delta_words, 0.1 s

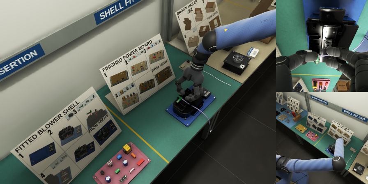R 191 914 695, -24 94 -25, 70 -1 -72, 18, tips 0 -21 159, 15 20 160, -15 20 160. Base. Camera 1804, -6 78 63, 100 7 0

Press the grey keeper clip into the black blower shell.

R left 1 down 7 away 1t500499500i500501500m500500500 B500500500
